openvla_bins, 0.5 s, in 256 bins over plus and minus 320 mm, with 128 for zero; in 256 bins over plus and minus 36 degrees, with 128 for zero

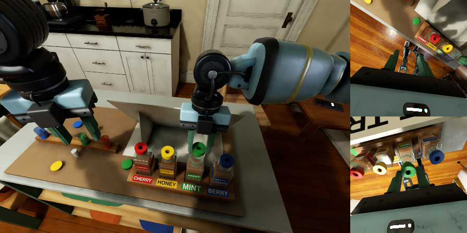R 66 84 401, -4 86 50, 99 10 -9, 37. L -201 42 316, 0 71 70, 98 -12 13, 49. Base. Head -1 45. Camera 574, 0 -71 -71

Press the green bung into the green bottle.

128 131 130 127 128 127 54 128 128 128 128 128 128 114 128 128 128 128 128
